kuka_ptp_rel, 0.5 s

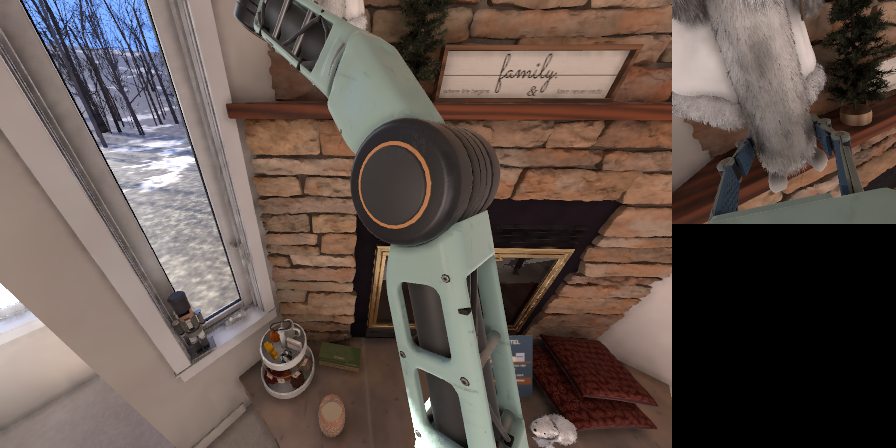R joints -17 23 24 45 -77 60 -122, 708 152 1363, 94 -31 -11, -31 -95 1, 83. Torso joints 448. Base. Head 0 31. Camera 11 135 1292, 86 0 -52, 0 -100 0

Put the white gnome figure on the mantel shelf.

PTP_REL {A1 0.05, A2 0.00, A3 0.00, A4 0.00, A5 0.04, A6 -0.04, A7 -0.01}
GRIP(75.5)
SET_base({forward 6.7, left 31.1, turn_left -1.14})
